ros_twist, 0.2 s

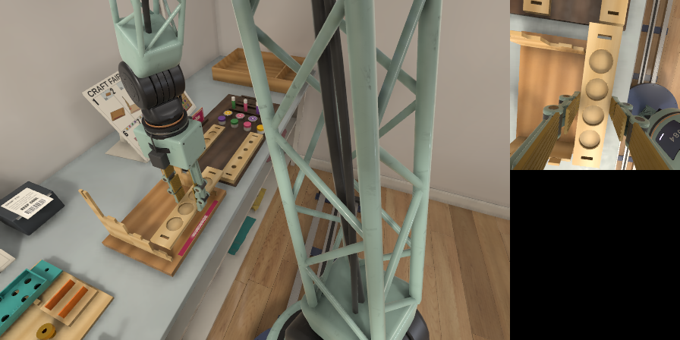R 505 29 908, 1 -2 -100, -87 -50 0, 57. Base. Head -38 44. Camera 45 160 1443, 57 -44 -70, -61 -79 0

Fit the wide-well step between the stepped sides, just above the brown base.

twist: {linear: {x: -0.025, y: 0.063, z: -0.067}, angular: {x: 0.00, y: 0.00, z: 0.00}}
gripper: {position: 0.048}
cmd_vel: {linear: {x: 0.000, y: 0.000}, angular: {z: 0.00}}
head: {pan: 0.00, tilt: 0.00}
